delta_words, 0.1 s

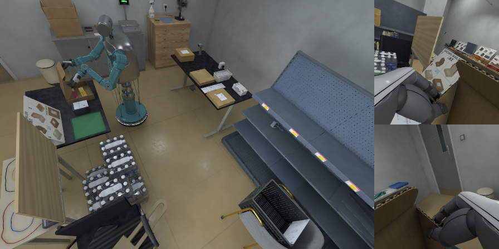R -1148 1099 1413, -51 52 -69, -81 -2 58, 0, tips 17 42 124, 21 55 125, 3 53 124. L -994 1101 1217, -79 52 -33, -38 0 92, 0, tips 18 -42 123, 21 -55 126, 3 -52 124. Base. Camera 2104, 13 78 61, 99 -16 0

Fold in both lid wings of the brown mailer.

R right 28 down 22 away 9 ccw 4 tipright 1t507536479i498473486m502485492 L right 16 down 21 away 25 tipaway 1 cw 4 tipright 1t504466480i497529484m502509496 B500500500
